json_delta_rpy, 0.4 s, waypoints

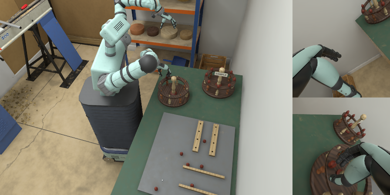R 387 10 1007, 2 1 -100, 100 0 2, 26, tips 13 19 105, 20 57 104, 5 60 105. L 399 370 1147, 0 0 -100, -100 0 0, 81, tips 13 10 103, 18 -89 104, 3 -90 105. Base. Camera 452 -1070 2014, -12 65 -75, 99 10 -8

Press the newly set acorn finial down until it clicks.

{"right": {"position": {"x": 0.3, "y": -0.9, "z": -4.6}, "rotation": {"roll": -0.3, "pitch": 0.9, "yaw": -0.1}, "grip": 0.36, "thumb": {"thumb_x": 0.2, "thumb_y": 0.6, "thumb_z": 0.0}, "index": {"index_x": 0.0, "index_y": 4.6, "index_z": 1.6}, "middle": {"middle_x": 0.0, "middle_y": 0.1, "middle_z": 0.0}}, "left": {"position": {"x": 1.5, "y": 0.1, "z": -0.6}, "rotation": {"roll": 0.0, "pitch": 0.1, "yaw": 0.0}}}
